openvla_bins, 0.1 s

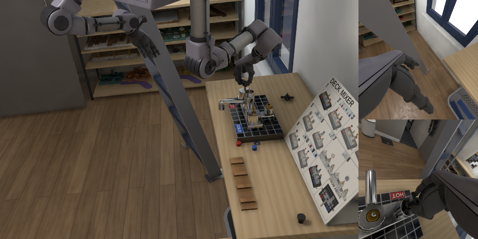R 277 -161 1500, 10 83 55, -74 -31 60, 24, tips 15 28 124, 22 66 125, 5 67 125, -12 43 55, -28 40 51. L -117 -299 1630, 50 85 17, -13 26 -96, 96, tips 15 12 123, 26 -105 124, 5 -106 125, -16 -106 122, -40 -102 103. Base. Camera 867, -10 -83 -56

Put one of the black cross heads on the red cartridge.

128 130 129 128 128 128 24 128 125 130 128 130 129 128 129 129 128 128 128 128 128 128 128 128 128 128 128 128 255 128 128 128 128 128 128 128 128 128 128 128 128 128 128 128 128 128 128
